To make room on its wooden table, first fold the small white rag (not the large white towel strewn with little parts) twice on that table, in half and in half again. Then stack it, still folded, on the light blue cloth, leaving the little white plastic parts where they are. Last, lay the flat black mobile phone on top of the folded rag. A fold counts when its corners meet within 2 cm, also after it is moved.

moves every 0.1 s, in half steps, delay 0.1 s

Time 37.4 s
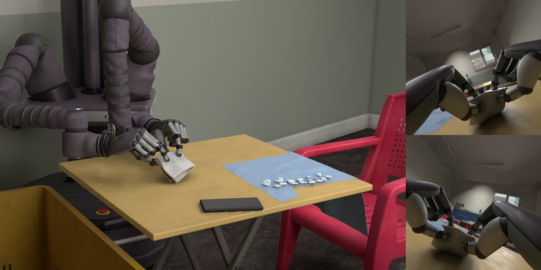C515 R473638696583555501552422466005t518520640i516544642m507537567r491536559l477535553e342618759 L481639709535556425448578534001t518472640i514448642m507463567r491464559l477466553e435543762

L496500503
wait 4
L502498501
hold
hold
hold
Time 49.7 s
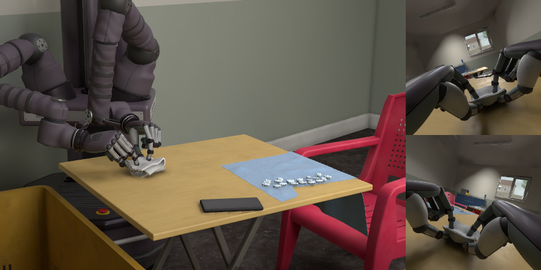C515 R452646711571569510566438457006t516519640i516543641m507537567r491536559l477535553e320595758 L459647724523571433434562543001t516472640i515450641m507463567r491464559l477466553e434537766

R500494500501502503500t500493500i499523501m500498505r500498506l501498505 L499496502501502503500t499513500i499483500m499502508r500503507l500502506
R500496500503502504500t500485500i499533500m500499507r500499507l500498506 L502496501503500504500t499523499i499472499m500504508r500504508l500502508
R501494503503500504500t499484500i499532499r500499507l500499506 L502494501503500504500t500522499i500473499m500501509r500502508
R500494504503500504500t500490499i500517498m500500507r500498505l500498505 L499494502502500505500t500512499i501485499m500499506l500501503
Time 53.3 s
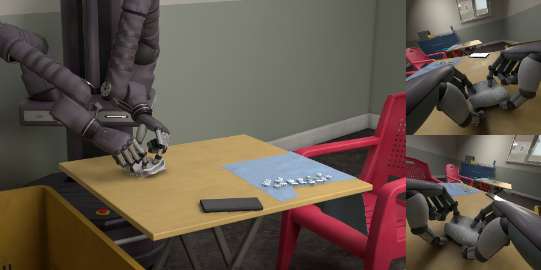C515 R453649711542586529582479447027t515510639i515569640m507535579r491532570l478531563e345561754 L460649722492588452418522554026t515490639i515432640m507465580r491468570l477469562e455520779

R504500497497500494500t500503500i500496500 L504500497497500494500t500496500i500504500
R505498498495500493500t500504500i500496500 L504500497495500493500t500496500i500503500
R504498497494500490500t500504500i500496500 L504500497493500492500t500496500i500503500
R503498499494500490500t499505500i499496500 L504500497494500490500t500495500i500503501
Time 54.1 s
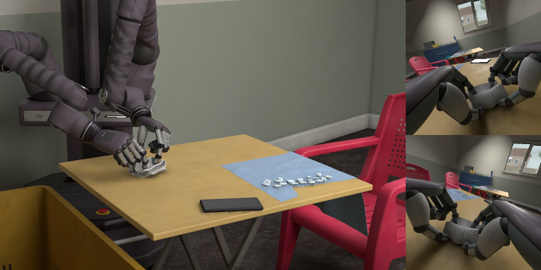C515 R455648709551583523579466449016t515517640i515562641m507535579r491532570l478531563e339569753 L462648721501584446421534552014t516482640i515441641m507465580r491468570l477469562e451523775

R499494502487500477500t500505500i500494500 L500496500485500478500t500495500i500505500
R499492502485500476500t500505500i500494500 L497494501485500478500t500495500i500507499
R497492501484500475500t499506500i500493499 L496492503485500478500t500495500i500507499
R498494504485500478500t499506500i500492499 L496494503485500478500t499494500i500507499
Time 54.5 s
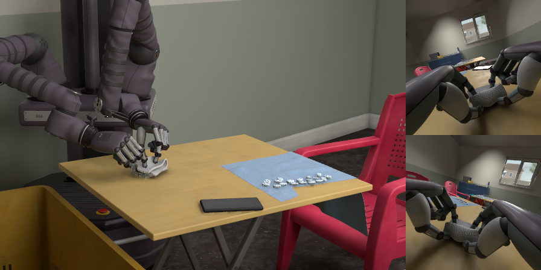C515 R456647709561577516574452452010t516522640i515557642m507535579r491532570l478531563e330580754 L463647721512579439427549548008t515477640i515444641m507465580r491468570l477469562e445529770

R496494503487500482500t499506500i500492499 L496496503487500482500i501507499
R499496502491500486500t500507500i501492499 L499496502491500486500t500493499i501503499
Rt500502499 L499496502495500493500t500495499i501507498
Rt500508498i501489496l500501499 Lt500490497i501512495m500500497r500500498l500499498
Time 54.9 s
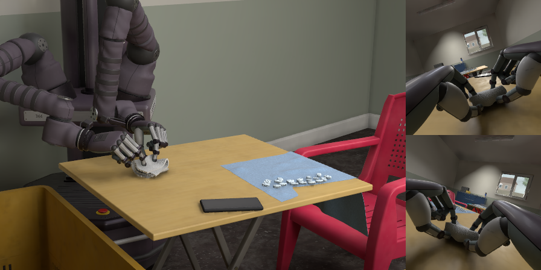C515 R455646709570571510567440457005t515525641i514554643m507535579r491532570l478531563e324593756 L463646721521572434433560544005t515475640i515446642m507465580r491468570l477469562e439535766

Rt501514496i502484493m500500496r500501497l500501497 Lt501486496i503518493m500500496r500500496l500499497
Rt501518496i503481492r500500496 Lt501485496i503518493m500500496l500499497
Rm500500496r500500496l500501497 Lm500500496r500499496l500499497
Rm500500496r500501496l500501497 Lm500500496r500499496l500499497
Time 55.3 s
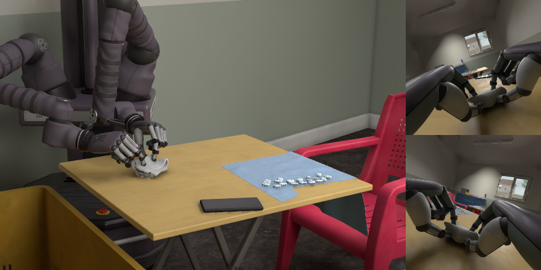C515 R456646709571570510566439457002t514527640i514551642m507536576r491532567l478532560e324595756 L463646721522571433434562543001t518473640i515449641m507464576r491468566l477468559e438536766

Rm500500496r500501496l500501497 Lm500500496l500499497
R500486500499502497500m500500496r500501497l500501497 L502488501m500500496r500499497l500499497
R503470499498502495500t502516496m500500496r500501497l500501497 L505472498499500497500t498485496m500500496r500499497l500499497
R509450496497502494500m500500496r500501497l500501497 L511450497497500494500m500500496r500499497l500499497
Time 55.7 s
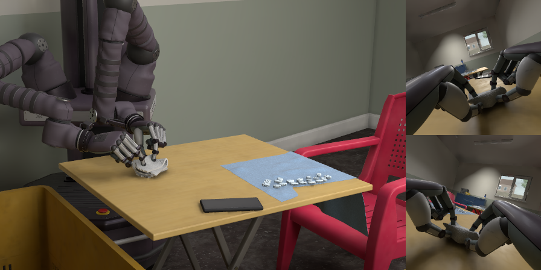C515 R456646709571570510566439457001t514528640i514551642m507536572r491533562l478534556e324595756 L463645721522571433434562543001t518473640i515450641m507464571r491466562l477466555e438535766

R517434493495500493500m500501496r500501497l500501497 L521434495495500493500m500499496r500499497
R536430492495502493500r500501498 L541430495495504493500r500499498l500499498
R558434493495506493500m500501498r500502498 L567434493493508492500m500499498r500498498
R582448494495510493500l499501499 L592452493495512493500
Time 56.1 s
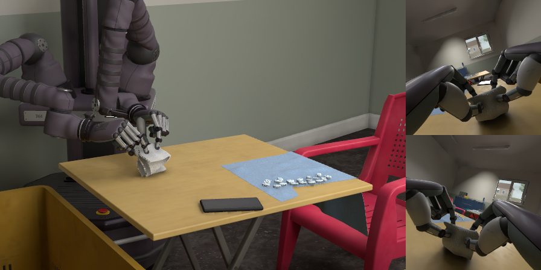C515 R459635708574567507563435458001t515529640i514552643m507537567r491535559l478535553e324591756 L467635719524568431437565542001t518473640i515449641m507463566r491465558l477465552e441527772

R597466497494514494500 L608470494494514494500
R605484499496516495500 L614484495495514497500
R606490500496516495500 L616492496495514497500
R607492499496516495500 L616492494495516497500
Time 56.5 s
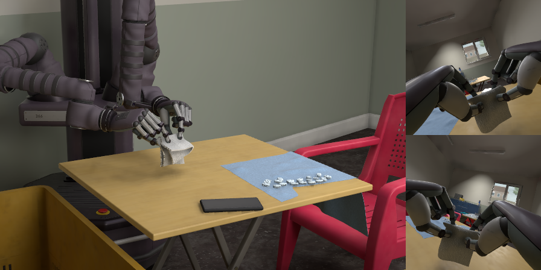C515 R476628706577564500557431455001t515529640i514552643m507537566r491536557l477536552e337588752 L485628717521565427443569545001t518473640i515449641m507463565r491463557l477464551e452523775

R607492499496516495500 L616494494496516495500
R606492500496516495500 L616494494496516495500
R606492500495516497500 L616494494495514497500e562526495
R608492501495516497500 L616492494495514497500e559528495
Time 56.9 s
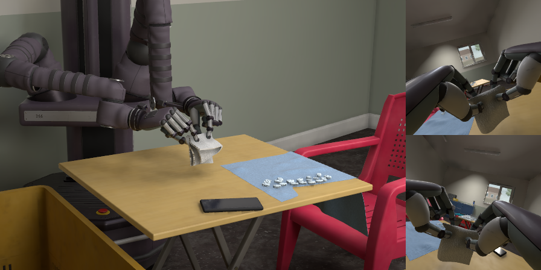C515 R496627705578562491551429452000t514529639i514552643m507537566r491536557l477536552e356587751 L506627716515563424449571549001t519473640i515449641m507463565r491463557l477464551e465525775

R609492499496516495500 L616492494496516498500e561532496
R608494501496516495500 L616492494496516495500
R606494502496518495500 L616496496496518495500
R606498505494518494500 L615500498492518494500t497485496
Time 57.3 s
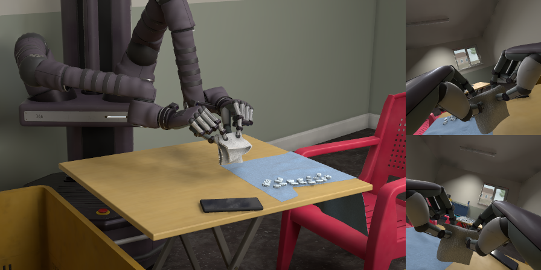C515 R514626705578560484546427449000t514529639i514552643m507537566r491536557l477536552e377588755 L524626714509561421454573551001t519473640i515450641m507463565r491463557l477464551e476530775

R606504509490518493500 L613506501489516494500i503515493
R595512512489516492500 L604512506489514494500e569578489
R581516514489514492500 L588516509488512493500
R552516512492510494500 L560512507492510494500
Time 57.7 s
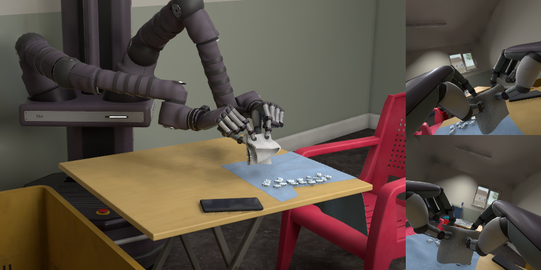C515 R536626705578556472537423448000t514529639i514552643m507537566r491536557l477536552e400592767 L547627714501556417463577552001t520472640i515450641m507463565r491463557l477464551e489541774

R525510509 L529506504
R505502503
R497498501498502499500 L499496502498498499500
L499496502
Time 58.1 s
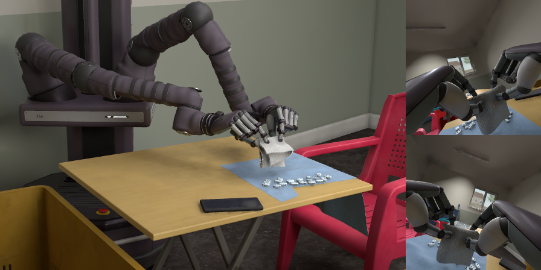C515 R543629706578553467533420449000t514529639i514552643m507537566r491536557l477536552e410596776 L555629714498554416468579551001t521472640i515450641m507463565r491463557l477464551e495549773

hold
hold
hold
hold
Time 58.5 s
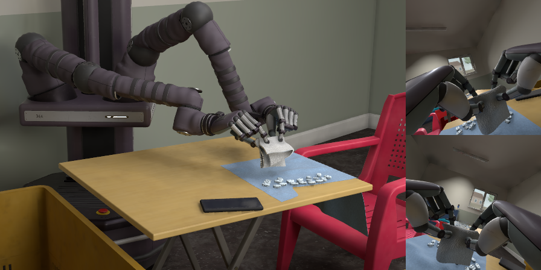C515 R543629706578553466532420449000t514529639i514552643m507537566r491536557l477536552e410596776 L555629714499553415467580551001t521472640i515450641m507463565r491463557l477464551e495549773

R495496502 L497494501
hold
hold
hold
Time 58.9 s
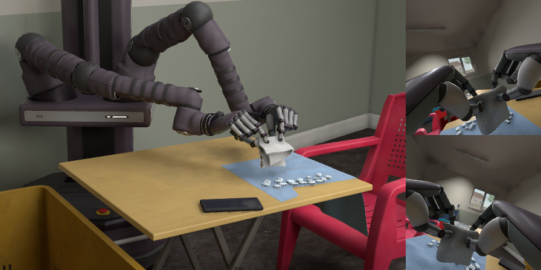C515 R543628706578553466532420449000t514529639i514552643m507537566r491536557l477536552e410596775 L555629714499553415467580550001t521472640i515450641m507463565r491463557l477464551e495548773

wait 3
R497508505 L497508505
R494520511497498501500 L494520511498502499500
R488528518 L491530518
R485530524500500500500 L485530524
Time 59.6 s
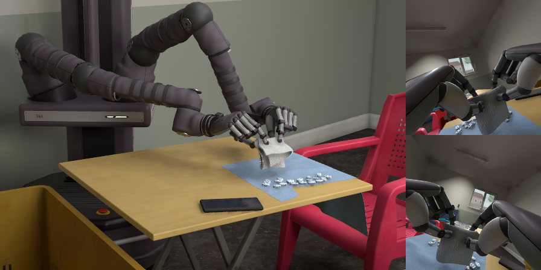C515 R542630707578553466533420450000t514529639i514552643m507537566r491536557l477536552e409597775 L554630715499553415467580550001t521472640i515450641m507463565r491463557l477464551e495550773

R480526528502500501500 L479526530502500501500
R478522533504500502500 L478520533504500502500
R474518536505500503500 L477518535504500505500
R475518539509500505500 L476518537508500506500
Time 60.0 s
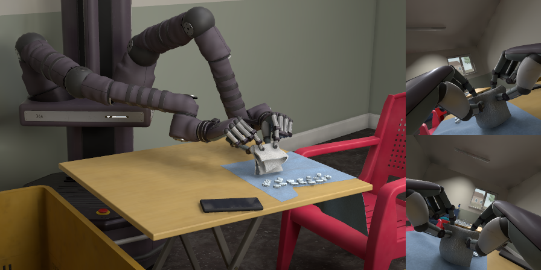C515 R539635711578554467533420449000t514529639i514552643m507537566r491536557l477536552e403600771 L551636720499554416467579551001t521472640i515450641m507463565r491463557l477464551e496552773

R475520539511500508500 L475518539511500508500
R475520539517500511500 L476518537516500508500e490492497
R476522537520498513500 L478520536518500512500e487490495
R476522532522498514500 L478520533522502514500
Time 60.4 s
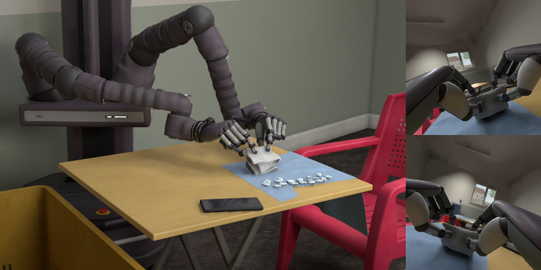C515 R535640719575559470536426444000t514529639i514552643m507537566r491536557l477536552e397598766 L547640726496559419463574556001t521472640i515450641m507463565r491463557l477464551e495551773

R480518528520498513500i503481492 L481518531520500513500
R482514525517500511500 L484514526517500511500
R488508518510500507500 L488508518
R493504512t503516496 L493504512
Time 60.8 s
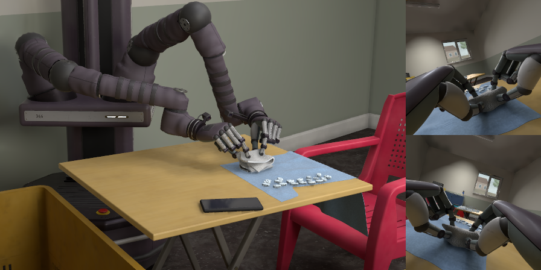C515 R531644724571568479542436435001t514528640i514551642m507537566r491536557l477536552e394592763 L543644732491568427458564564001t520473640i516450641m507463565r491463557l477464551e493548772

hold
R496500503 L498500504
hold
hold
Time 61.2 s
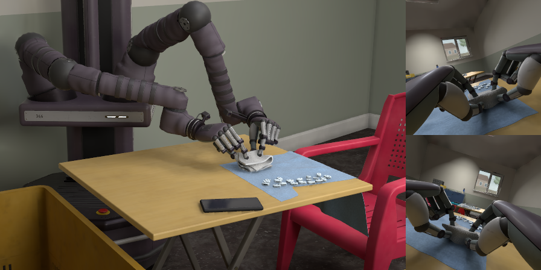C515 R530645726569569480543438434001t513528640i514550642m507537566r491536557l477536552e394591763 L542645734490569428457562566002t520473640i516450641m507463565r491463557l477464551e493548773

hold
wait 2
L501498503
hold
hold
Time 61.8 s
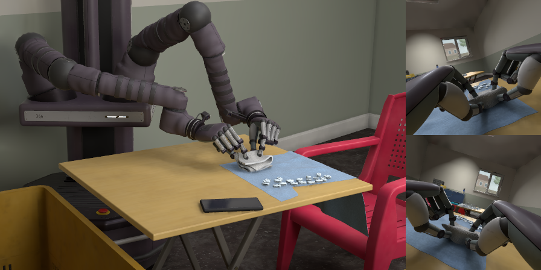C515 R530645726569569480543438434001t513528640i514550642m507537566r491536557l477536552e394591763 L542645734490569428457562566002t520473640i516450641m507463565r491463557l477464551e493548773

L499498502
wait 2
Rt503513497i503486494m500500501r500500501l501499501 L499496502503500499500t496488497i501510495m500500501r500501501l500500501
R499498502501500503500t502497500i501504498m500497504r500498505l501498504 Lt495503499i499493499m500501502r500502505l500502505
R499498502503500504500t501480500i499525499m499499507r500497509l501497508 L497494501503500499500t495519500i499475500m500502508r500502506l500501507
R500494500503500504500t501474500i500530499m499499508r500499508l500499507 L497494501504502502500t496525500i499470500m499502513r500504509l500503508
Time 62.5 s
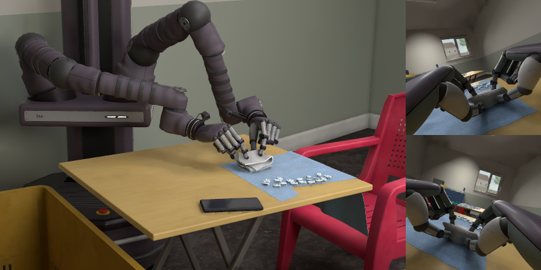C515 R530645726569570480543439434004t515525640i515554641m507535568r491535561l478534555e394591763 L542645734490570429457561566006t517476640i515445640m507464567r491465560l477466555e493548773

R499492502504500502500t500478499i500526499m500500508r500499507l500499506 L497494501505502503500t499521500i501476500m499501511r500503508l500502506
R499492502505500503500t500490499i501510499m500500507r500498504l500499504 L499494502505500503500t500509499i501490499r500501506
R497494505507500504500 L496494503507500504500t500504499i501498500
R494494506508500506500m500500502 L494494506507500504500t499503499
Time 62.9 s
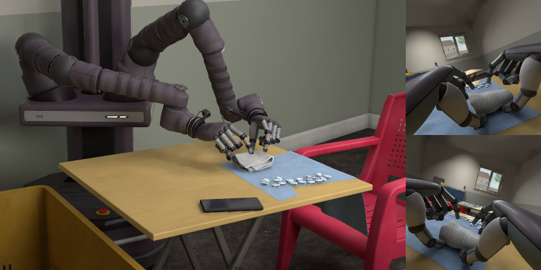C515 R530645726567572482544441432042t515502640i515583640m507535579r491532570l478532563e395589763 L542645734489572431456559568041t515497640i515417640m506465579r491468570l477468562e492546773

R494494508510500507500 L494492508510500507500
R493490510511500508500 L494490511511500508500t500500501
R494488511517500511500t500501500 L494488508517500511500t500499501
R493486510520500513500 L494486508520500513500
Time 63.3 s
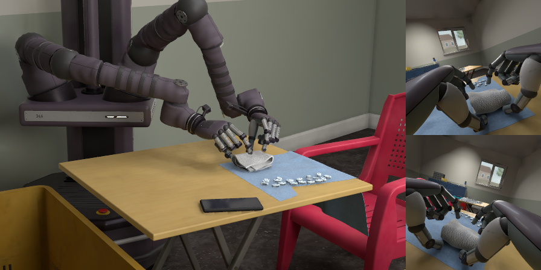C515 R529644728564576487547448429043t515501640i515583640m507535580r491532570l478532563e396584764 L541644736485576436454552572043t515500640i515417641m506465579r491468570l477468562e491543774

R494484506524500515500 L494482506522500514500
R496482503526500516500e518462517 L497482505524500515500
R501478498524500515500e518490509 L501482498524500515500
R504480493524500515500e507522504 L506484494524500515500
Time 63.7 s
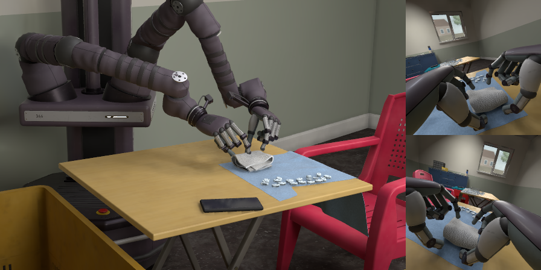C515 R528643729556583498551464422042t515502640i515583640m507535580r491532570l478532563e399575766 L540642737478582447450536578042t515499640i515417641m506465579r491468570l477468562e487536777

R506484492520500513500e512534504 L507488490521500511500
R507492490518500509500e512540507 L506492489518500509500
R505494496511498506500e512526507 L505494491511500506500
hold
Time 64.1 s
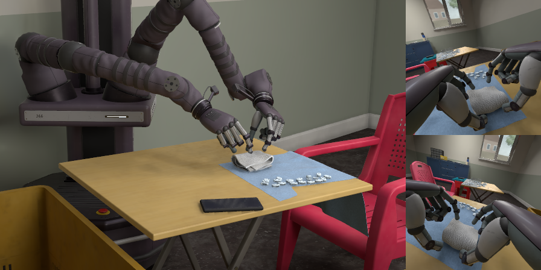C515 R529640727549586509553478418042t515502640i515583640m507535580r491532570l478532563e401579767 L541641736471586458447522582042t515499640i515417641m506465579r491468570l477468562e485531778

L500496500502500501500
hold
hold
hold
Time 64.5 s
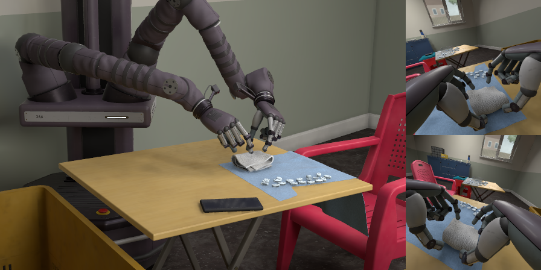C515 R529640727549587510554479418042t515502640i515583640m507535580r491532570l478532563e401580768 L541640735470587460447520582042t515499640i515417641m506465579r491468570l477468562e484531779

hold
R499498502
R499500502
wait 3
R502496501509500500500t500489500i500510500 L498498499502500501500
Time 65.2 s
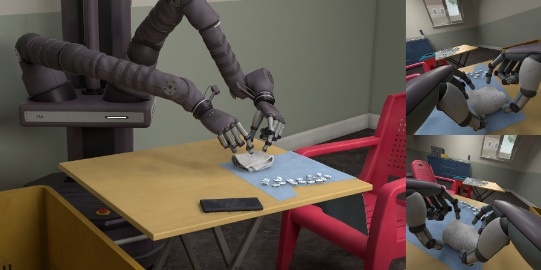C515 R529641727549587510554479418042t515502640i515583640m507535580r491532570l478532563e402581768 L541640735470587459447520582042t515499640i515417641m506465579r491468570l477468562e484531779

R504496497516500500500t500483500i500517500 L498498499504500505500
R505498496521500500500i500514500 L496500498506500506500
R506500494521500500500 L496500498506500506500
R505500496521500500500 L496500498507500504500
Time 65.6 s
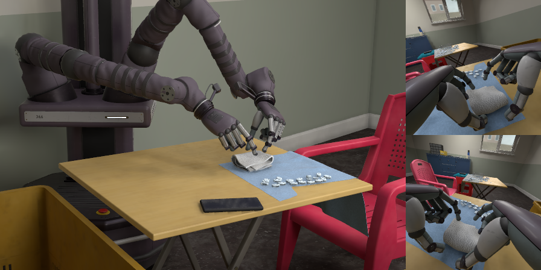C515 R530640727549586518554487417067t515485640i515599641m507535580r491532570l478532563e403585768 L541641735468587462447517583042t515499640i515417641m506465579r491468570l477468562e484531779

R505504496519498499500 L496500498508500506500e496504491
R502508496514498499500 L496500498508500506500
R503514499509500500500 L496500498506500506500
R501514498504500500500 L496500498506500506500
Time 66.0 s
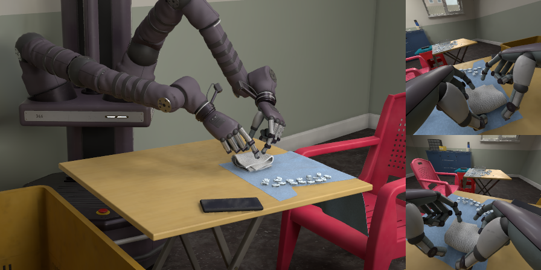C515 R531642726548583528555496416067t515485640i515599641m507535580r491532570l478532563e407591772 L540641735465587466446511584042t515499640i515417641m506465579r491468570l477468562e483531778

R500514500504500502500 L498498499507500504500
R500512500 L496500498507500504500
R499510502 L496498498506500506500
hold
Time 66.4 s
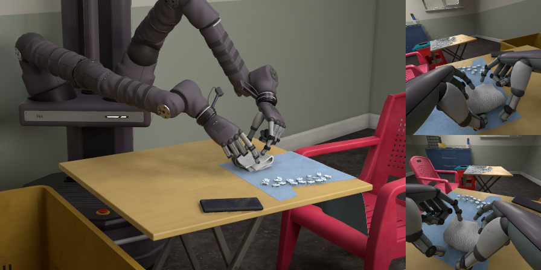C515 R531645726547583530555499416067t515485640i515599641m507535580r491532570l478532563e411594776 L540642734462588470446506584042t515499640i515417641m506465579r491468570l477468562e483531778

R497500501 L499498502
hold
L499498502
hold
hold
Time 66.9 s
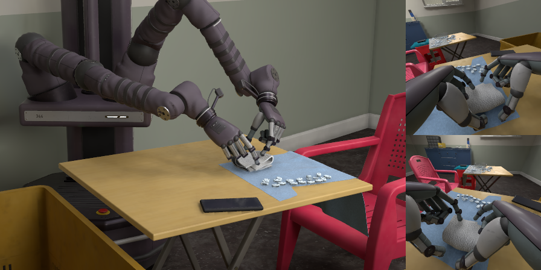C515 R531645726547583530555499416067t515485640i515599641m507535580r491532570l478532563e411595777 L539642734461587471446504584042t515499640i515417641m506465579r491468570l477468562e483531778

R497502505 L499504502
R494506506 L497512501501498498500
R495510504 L497518501
R496508503498500499500 L497516501
R496508503 L499512502
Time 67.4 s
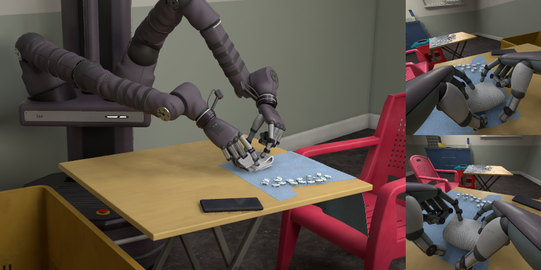C515 R531646726548583530555499416067t515485640i515599641m507535580r491532570l478532563e410595776 L539643734461588471445504584042t515499640i515417641m506465579r491468570l477468562e483532777

R496506503 L500506500
hold
hold
L497498501
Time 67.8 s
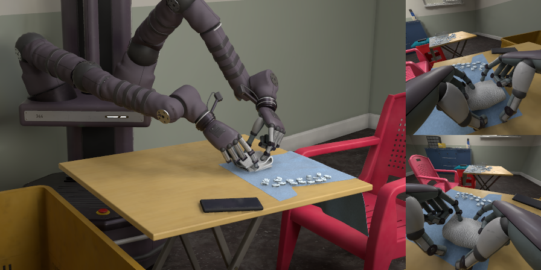C515 R531648726548583529554498416067t515485640i515599641m507535580r491532570l478532563e410596775 L540646734462588471445504583042t515499640i515417641m506465579r491468570l477468562e484534776

Li499500500
hold
L499498502
hold
R497498501
R497500501 L499502502
R499504502 L499504502
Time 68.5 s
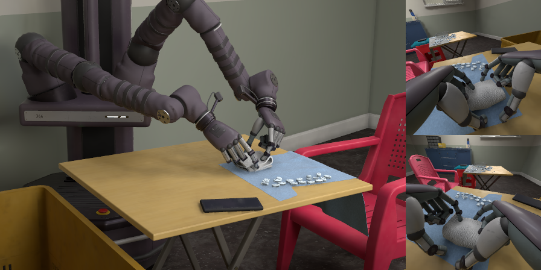C515 R531648726548583529554498416067t515485640i515599641m507535580r491532570l478532563e410596775 L539646734462588471445504583042t515498640i515418641m506465579r491468570l477468562e484534776

R499504502 L499504502
R498504504 L499504502
R496502503 L499504502i501500500
hold
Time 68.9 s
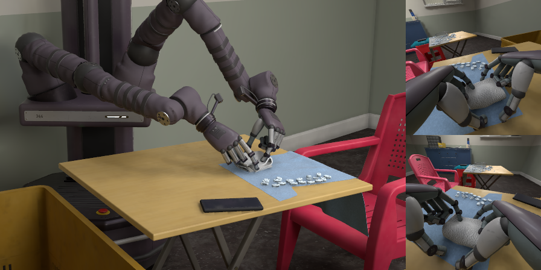C515 R531649726548583529555498416067t515485640i515599641m507535580r491532570l478532563e411597776 L539647734462588471445504584042t515498640i515418641m506465579r491468570l477468562e484535776

R497500501
hold
Li499500500
hold
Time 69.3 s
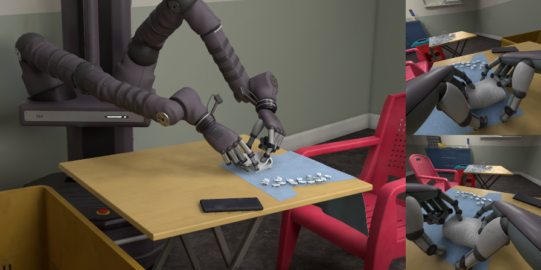C515 R531650726548583529555498416067t515485640i515599641m507535580r491532570l478532563e410597776 L540647734462588471445504583042t515498640i516418640m506465579r491468570l477468562e485535776

hold
L497500501
R498500504 L499502502
hold
Ri499501500
R497500501
Li499499501
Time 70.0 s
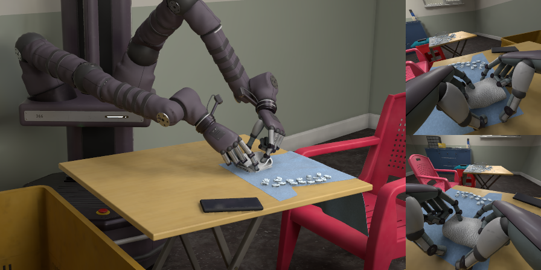C515 R531650726548583529554498416067t515485640i515599641m507535580r491532570l478532563e410597776 L540648734462588471445504584042t515498640i515418640m506465579r491468570l477468562e485535775

hold
L497500501
Li499499500
R498500504
hold
L499502502
hold
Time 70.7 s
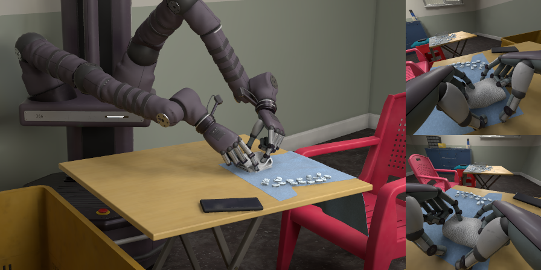C515 R531650726548583529554498416068t515485640i515600641m507535580r491532570l478532563e411597776 L539648734462588470445504583042t515498640i515418641m506465579r491468570l477468562e485535775

hold
R496502503i499500500 Li499499500
hold
hold
R498500504
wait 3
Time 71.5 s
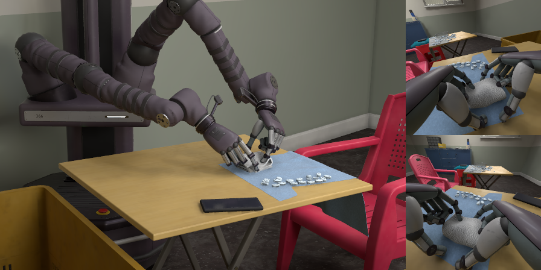C515 R531650726548583529554497416067t515485640i515599641m507535580r491532570l478532563e411597776 L540648734462588470445504584042t515498640i515418641m506465579r491468570l477468562e485535775

L502502501
L505502503
L509500505i499498500
L511500506502500501500
L512500504i499498500
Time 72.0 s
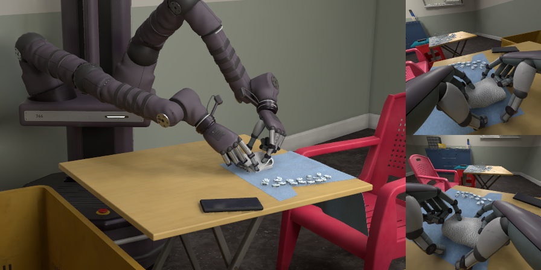C515 R531650726548583529554497416067t515485640i515599641m507535580r491532570l478532563e411597776 L540648735462588471445504584042t515498640i515418641m506465579r491468570l477468562e485536775

L512502504
L511500506
L509500505i499499500
R496502503 L509500505
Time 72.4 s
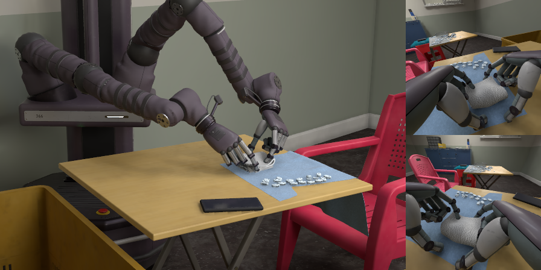C515 R531650726548583529555497416068t515485640i515599640m507535580r491532570l478532563e411597776 L542648735461587471446504584042t515498640i515417640m506465579r491468570l477468562e487536776

hold
hold
Li498500500
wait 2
L503500504
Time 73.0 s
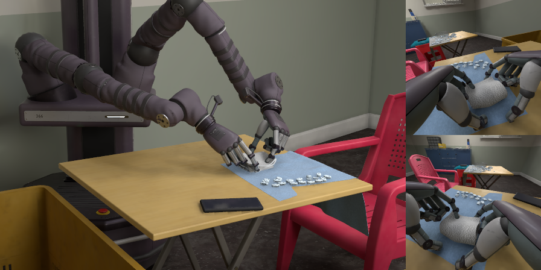C515 R531651726548583529555497416068t515485640i515600640m507535580r491532570l478532563e411597776 L543648735461587471446504584042t515499640i515417640m506465579r491468570l477468562e487537776

L504500505
hold
L505500503
Li498501500
